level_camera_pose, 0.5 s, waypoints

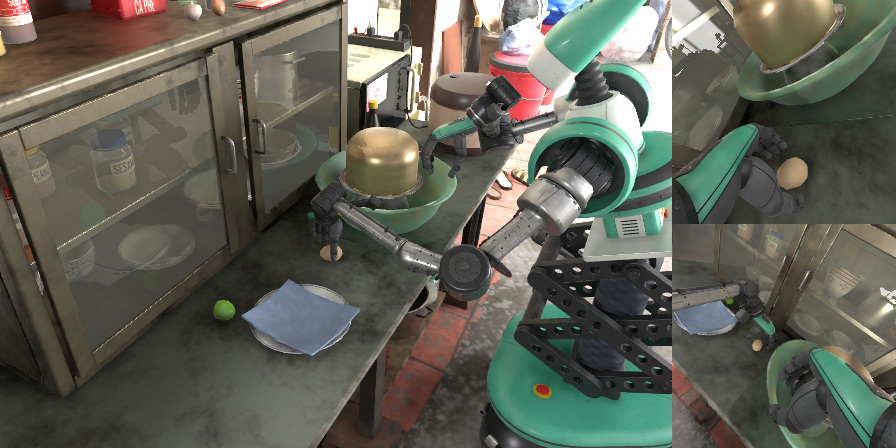R 250 611 1184, -10 98 -16, -97 -6 23, 34, tips 15 22 124, 21 72 125, 4 72 125, -13 72 122, -27 74 109. L -10 801 1142, 0 100 -1, 10 -1 -99, 68, tips 15 -5 124, 21 -88 125, 4 -88 125, -13 -89 122, -28 -91 109. Camera 841, 0 54 84, 100 0 0
R562653546490598484403494523034t500500500i500500500m500500500r500500500l500500500 L497700535500600499510499401068t500500500i500500500m500500500r500500500l500500500

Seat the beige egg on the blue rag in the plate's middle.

R562653546490598484403494523035 L498705535500600499510499401068
